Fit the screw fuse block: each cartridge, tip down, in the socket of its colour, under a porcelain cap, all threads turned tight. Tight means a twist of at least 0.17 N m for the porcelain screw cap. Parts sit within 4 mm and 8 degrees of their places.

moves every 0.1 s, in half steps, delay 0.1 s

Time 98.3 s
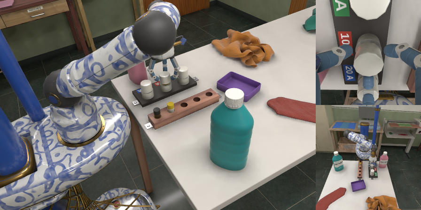C541 R492645465500600499497499400051t500467647i529517647m470517646e492562387

R500502500t500505500i496498500m504498500
Rt500505500i496498500m504498500
Ri496498500m504498500
R501500498500502500500t500501500i499500500m500499500
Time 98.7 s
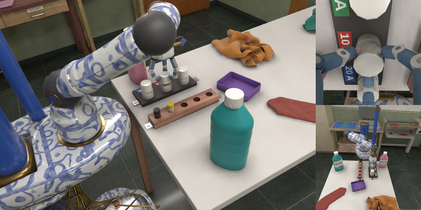C541 R492645465500600499497499400041t500473647i525514647m474515647e492562387

R501498498500516500500t500504498i495497498m505497498
R499498498500534500500t500508497i490494496m511494496
R498500499500562500500t500512495i487492494m514492494
R498500499500588500500t500511496i488494495
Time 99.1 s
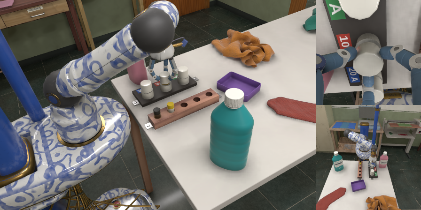C541 R492645465500600499472500404038t500473646i523513646m476515646e490559387

R500498500500600500500m511492495e478464512
R500498500500600500500
R498498499500602500500
R498498499500602500500i488494495
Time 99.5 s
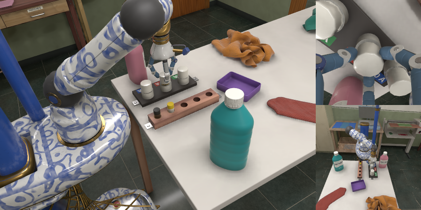C541 R491645465500600500414500448038t500474646i523513646m476514646e484551390

R498500499500600500500e472468519
R498500499500602500500
R499498502500602500500
R499498502499602502500
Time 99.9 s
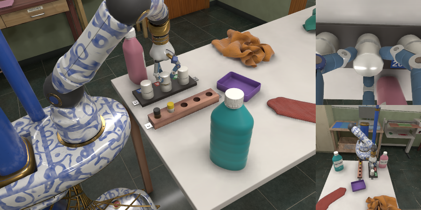C541 R491645465501600500402501520038t500474646i523513646m476514646e478543395

R499500502499602502500
R499500502500602500500e469472526
R499498502500600500500m510491495
R500500500500602500500
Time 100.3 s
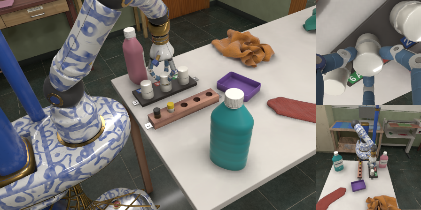C541 R491645465500600500442500581038t500473646i523513646m476514646e471537400

R499500502500600500500
R499500502500602500500e474482524
R500500500500602500500
R500500500500600500500
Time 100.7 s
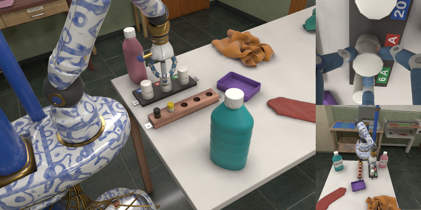C541 R491645465501600500513500599038t500473646i523513646m476514646e465533406

R500500500500588500500
R500500500499578502500
R500500500500562500500
R500500500500546500500
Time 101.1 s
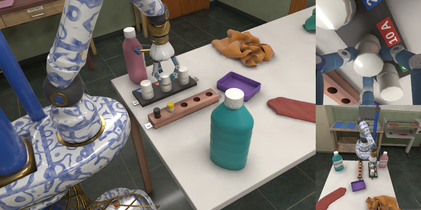C541 R491645465500600499565500576038t500473646i523513646m476514646e460531410

R500498500500524500500
R500498500500508500500
hold
R500500500500500500500
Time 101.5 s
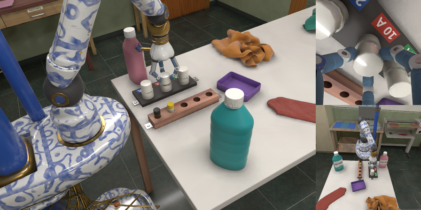C541 R491645465500600499573500568038t500473646i523513646m476514646e460531411

hold
Rt500508497i492495497m508493497
R500496500t500503499i497498499m503498499
Rt500499500i501500500m499500500
R500496500t500499500i501501500m499501500
Rt500498500i501501500m499501500
Rt500498500i502501500m498501500
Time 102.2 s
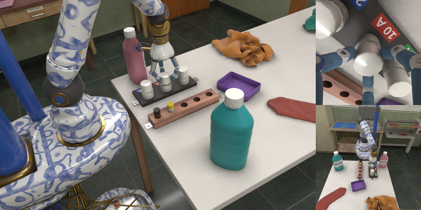C541 R491645465500600499573500568042t500471647i524514646m474515646e459530411

R500498500500498500500t500495500i504502500m496502500
R498498499500484500500i504503500
R499500498500466500500i504502500e510506486
R501500498500436500500t500498500i502502500
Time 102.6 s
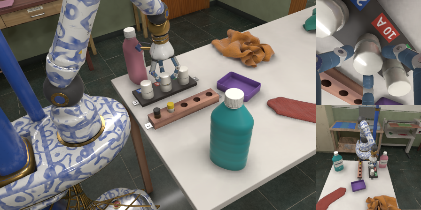C541 R491645465500600499567500574050t500467647i528516646m471516646e460531410

R502500501500408500500t500499500
R500500500500394500500i501501500
R500500500500392500500
R500500500500394500500e534520470
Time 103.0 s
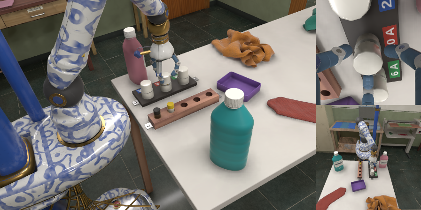C541 R491645465500600499507501600053t500465647i530517646m470517646e465533405

R500500500500394500500
R501500498500392500500
R501500498500392500500
R500500500500394500500m500501500
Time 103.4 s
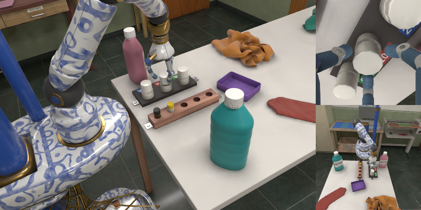C541 R491645465501600499434501576053t500465647i530518646m470517646e472538399

R500500500500394500500
R500500500500392500500e540538470
R500500500500392500500
R502500501500394500500
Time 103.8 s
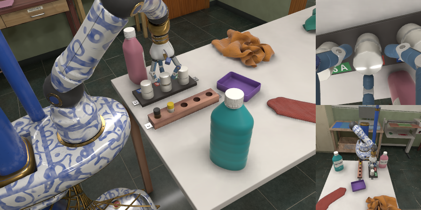C541 R491645465500600499400501507053t500465647i530518646m470518646e480546393

R500500500500392500500
R500500500500392500500
R501500498500392500500
R500498500500392500500e530544482
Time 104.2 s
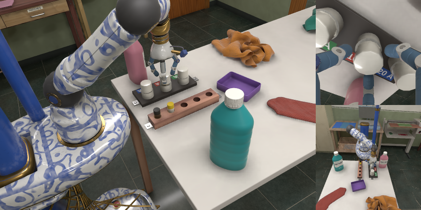C541 R491645465500600499425500433053t500465647i530518646m470518646e487554389

R500500500500398500500
R500500500500416500500
R500500500500436500500
R500500500500462500500
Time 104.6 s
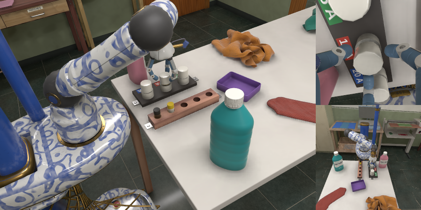C541 R491645465501600499484500401053t500465647i530518646m470518646e491561387

R500500500500482500500
R500500500500494500500
hold
hold
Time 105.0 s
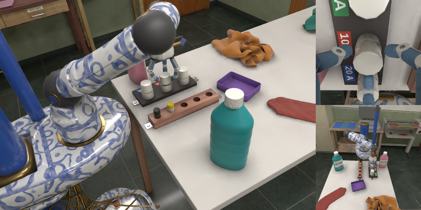C541 R492645465501600499497499400053t500465647i530518646m470518646e492562387

R500502500t500503500i498499500m502499500
Rt500505500i496498500m504498500
R500502500t500505500
Rt500505500i496498500m503498500
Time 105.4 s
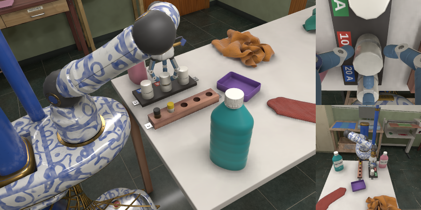C541 R492645465501600499497499400046t500470647i527516646m473516646e492562387

Rt500505500i496498500m503497500
R500500500500502500500i497498500m503498500
R500498500500516500500t500500499i497498500m501499500
R500498500500534500500t500504498i496497498m504497498
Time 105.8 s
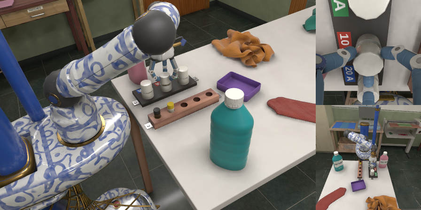C541 R492645465501600499492499400041t500472647i524514646m475515647e491561387

R500500500500562500500t500509496i491495496m510494496e490482505
R500500500500586500500t500512496i488493495m513491495
R500500500500600500500m513492495
R498498499500602500500
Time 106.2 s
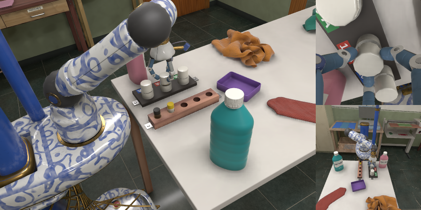C541 R492646465500600499440500420038t500474646i523514646m476515646e488556389

R498498499500602500500e475464515
R498500499500602500500m512491495
R500500500500602500500i488494495m511491495
R499498502500602500500
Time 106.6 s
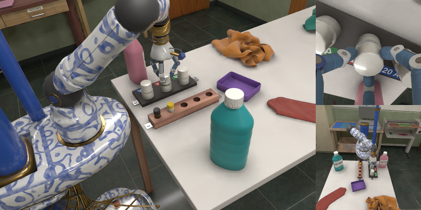C541 R491646465501600500401500483038t500474646i523513646m476514646e482547392

R499500502500600500500
R499500502500600500500e470470523
R499500502500602500500
R499500502500602500500
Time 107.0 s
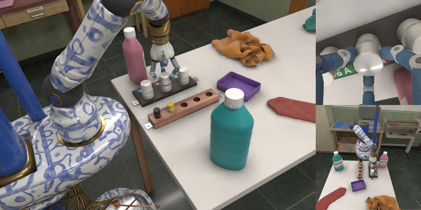C541 R491646465501600500416501554038t500474646i523513646m476514646e475540398

R499500502500602500500
R499500502499600502500
R499500502499602502500e474482524
R499500502500600500500
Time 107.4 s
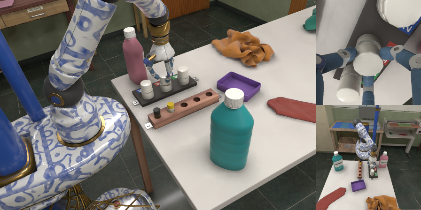C541 R491646465500600499475501597038t500473646i523513646m476514646e468535403

R499500502500602500500
R499500502500600500500
R499500502500590500500
R500500500500578500500e486492513
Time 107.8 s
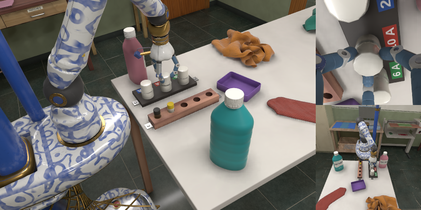C541 R491646465500600499545501589038t500473646i523513646m476513646e462532409

R500500500500562500500
R500500500500546500500
R500500500500524500500
R500500500500508500500
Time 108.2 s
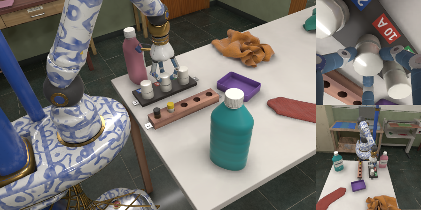C541 R491646465500600499573500569038t500473646i522513646m476514646e461531411

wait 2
R500498500t500508497i492496497m509494496
R500496500t500503499i497498499m503498499
Rt500499500i501500500m499500500
R500496500t500499500i501501500m499501500
Rt500498500i502501500m499501500
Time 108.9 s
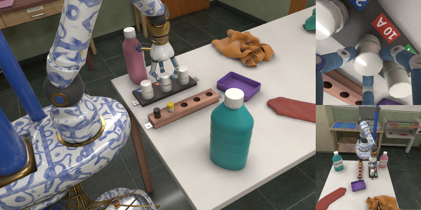C541 R491646465500600499573500568041t500472647i524514646m474514646e460531410

R500498500500498500500t500498500i502501500m498501500
R500498500500484500500t500495500i504502500m496502500
R500500500500466500500i504502500
R500500500500436500500i504502500
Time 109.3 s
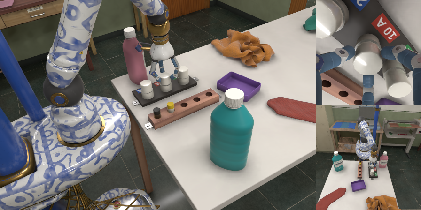C541 R491645465500600499567500574047t500468647i527515646m472516646e461531410

R500500500500408500500m499501500
R500500500502394501500t500499500e527516471
R501500498500392500500
R501498498500394500500
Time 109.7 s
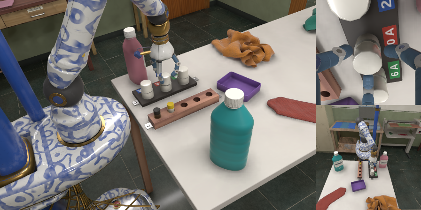C541 R491645465500600500507500600052t500466647i530517646m470517646e466534405

R500498500500394500500
R500500500500392500500e538526470
R500500500500394500500
R500500500500394500500
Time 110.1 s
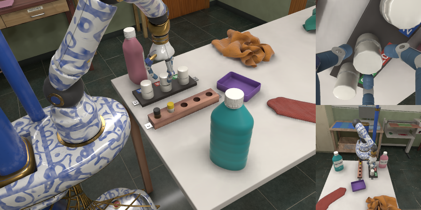C541 R491645465500600499434501575053t500465647i530517646m470517646e473539399

R500500500500394500500
R500500500500392500500
R502500499502392501500
R501500498502394501500e537542473
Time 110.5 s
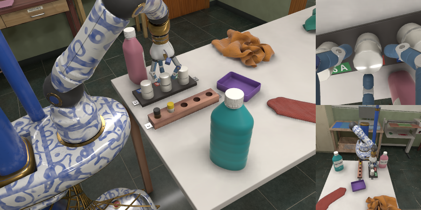C541 R491645465500600499400500506053t500465647i530517646m470517646e480546393

R500500500500394500500
R500500500500392500500
R500500500500392500500
R500500500500394500500
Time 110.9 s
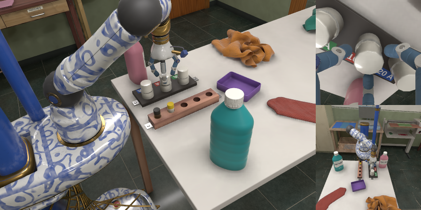C541 R491645465500600499425500434053t500465647i530517646m470517646e487554389

R500500500500396500500e527544485
R500500500500414500500
R500500500502438501500
R500500500500462500500
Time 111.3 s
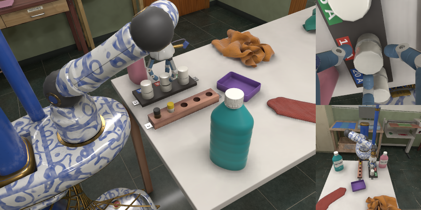C541 R492645465500600499483499401053t500465647i530517646m470517646e492562387

R500500500500480500500
hold
hold
R500502500500500500500t500503500i499499500m502499500
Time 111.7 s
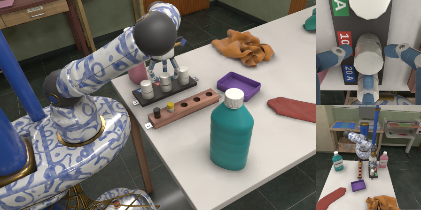C541 R492645465500600499497499400053t500465647i530517646m470517646e492563387

Rt500505500i497498500m504498500
R500502500t500505500
Rt500505500i497498500m504498500
Rt500505500i497498500m504498500
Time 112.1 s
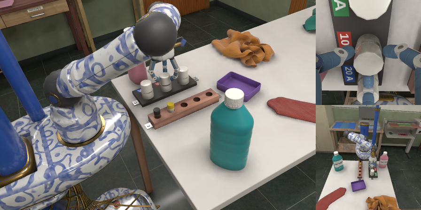C541 R492646465500600499497499400045t500470647i527516646m473515646e492563387

R500500500500502500500i497498500m504498500
R500500500500516500500t500500499i497498501m499500500
R502500499500534500500t500502499i499500500m502498499
R501500498500564500500t500507498i494497498m508495497
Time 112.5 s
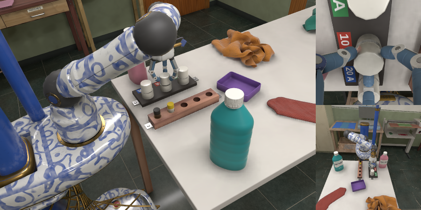C541 R492646465500600499489499401041t500472646i525514647m474515647e491561387

R500500500500590500500t500511497i489494495m514492495e481470509
R500500500500604500500t500512496i488493495m514491494
R500500500500606500500
R498500499498606499500t500510496i488494495m513490494e474460517
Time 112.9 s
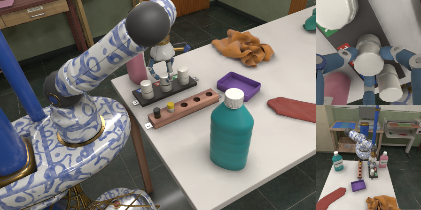C541 R492646465500600500431500428037t500475646i523513646m476515646e486554389

R498500499498606499500
R500500500500606500500m512490495
R500500500500604500500
R499500502500604500500e470468523
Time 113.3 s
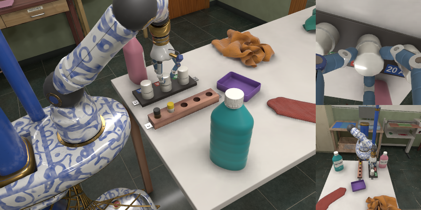C541 R492646465501600500400500497037t500475646i523513646m477515646e480545394

R499500502500606500500
R499500502500608500500
R499500502499606502500
R499500502499606502500
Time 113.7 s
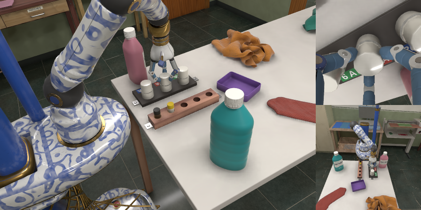C541 R491646465501600500427501568037t500474646i524512646m477515646e473539400

R499500502500604500500e472478525
R499500502500604500500
R501500502500604500500i487496495m511490495
R501500502500594500500
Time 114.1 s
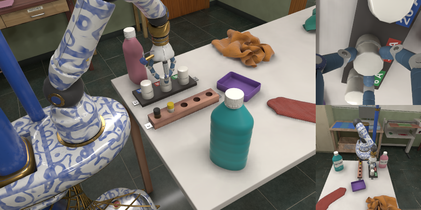C541 R491646465500600500494500600037t500474646i524512646m477515646e466534405

R499500502500580500500
R500500500500562500500
R499500502500548500500i486498495m509488495
R499498502500526500500i484501495m506486495
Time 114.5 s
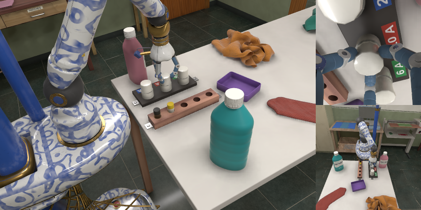C541 R491646465501600499547500588037t500473646i526509646m480517646e462532409

R499498502502510501500i483503495m504483495
Ri483505495m504482495
hold
R502500501499500502500t500509497i491499497m507489496
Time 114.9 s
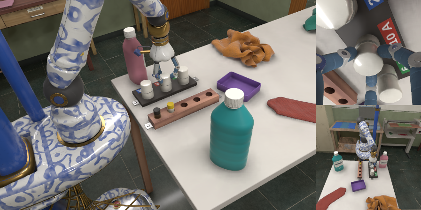C541 R491646465501600500553500585037t500473646i524509645m479518646e462532409

R502498501500494500500t500503499i497500499m502495499
R502496501500488500500t500499500i501499500m500501500
Ri501500500m499501500
Rt500499500i502501500m498501500
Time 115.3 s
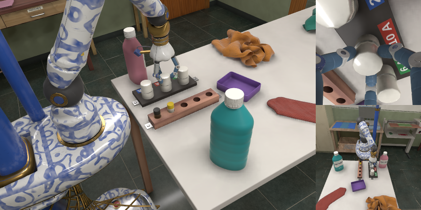C541 R491646465500600500549500587040t500471647i525509646m478518646e462532409

R501498498t500499500i502501500m498501500
R501496498t500495499i505504500m495502500
R500482500t500491499i506507500m491502500e495496490
R498464499500498500500t500493500i505507501m492501500
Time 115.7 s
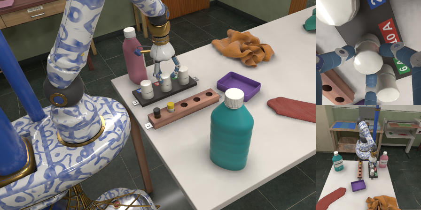C541 R491645465500600500548500587048t500467647i529511646m475520646e462531408

R498450499503490497500i503506501m494500500
R498444499506482493500m497499500
R498440499507474490500
R501438498508470488500
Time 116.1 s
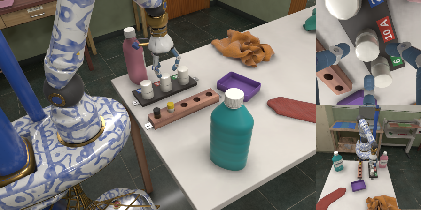C541 R491634465504600503540496591060t500462647i533518647m468520646e452526404

R501436498508470486500
R499438498508470486500
R498444499506472487500
R500452500505474489500
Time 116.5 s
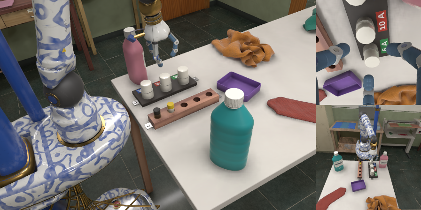C541 R491621465512599511518487598060t500462647i533518647m468519646e432521406

R500462500505480491500
R499472502502486492500e433504545
R500484500502492494500e467504521
Re490500507
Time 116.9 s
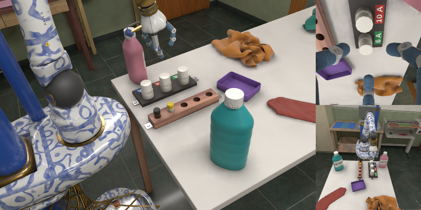C541 R491613465517597515504484599060t500462647i533519647m468519646e417522415

hold
R500500500
hold
hold
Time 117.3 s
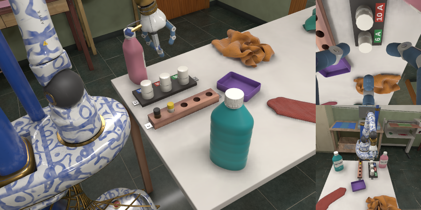C541 R491613465518597515504484599060t500462647i533519647m468519646e416521415

hold
hold
hold
hold
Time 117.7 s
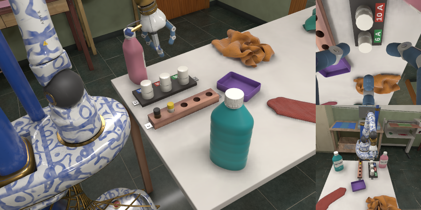C541 R491613465518597515504484599060t500462647i533519647m468519646e416521415

hold
hold
hold
hold
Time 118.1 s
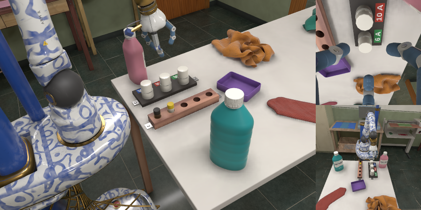C541 R491613465518597515504484599060t500462647i533519647m468519646e416521415

done
